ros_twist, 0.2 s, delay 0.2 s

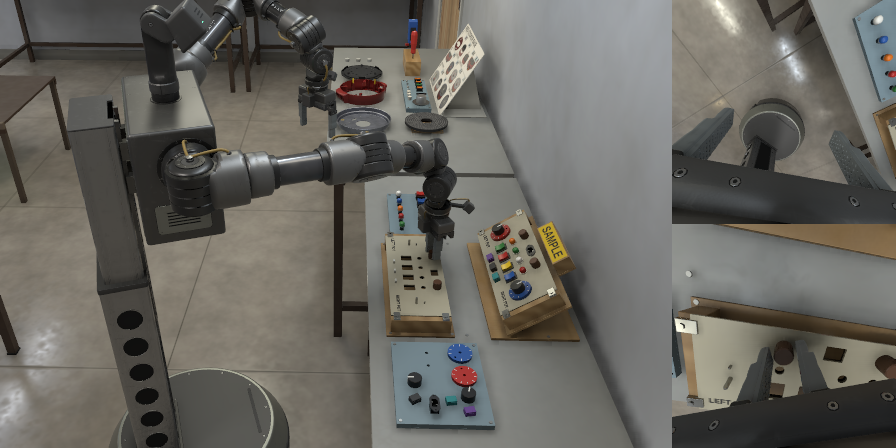R 674 -152 71, 0 0 -100, 6 -100 0, 28. L 481 283 269, 0 0 -100, 47 -88 0, 110. Camera 1 -1415 1069, 25 80 -54, 95 -30 0

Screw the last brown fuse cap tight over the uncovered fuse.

right_twist: {linear: {x: -0.001, y: -0.002, z: 0.000}, angular: {x: 0.00, y: 0.02, z: 2.14}}
right_gripper: {position: 0.028}
left_twist: {linear: {x: 0.000, y: 0.000, z: 0.000}, angular: {x: 0.00, y: 0.00, z: 0.00}}
left_gripper: {position: 0.110}
